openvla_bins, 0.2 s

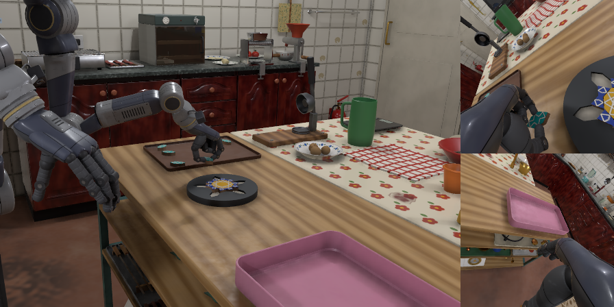R -237 66 701, -3 95 31, 100 5 -7, 96, tips 15 -12 123, 21 106 124, 4 106 125, -13 107 122, -28 104 102. L -68 26 1380, -3 95 32, -79 17 -59, 8, tips 18 -30 107, 18 -63 108, 6 -44 64, -10 -41 58, -21 -41 52. Base. Camera 497, 2 -95 -31

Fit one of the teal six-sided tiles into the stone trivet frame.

128 128 128 128 128 128 255 128 128 128 128 128 128 128 128 128 128 128 128 128 128 128 138 138 103 127 156 137 0 128 128 128 128 128 128 128 128 128 128 128 128 128 128 128 128 128 128
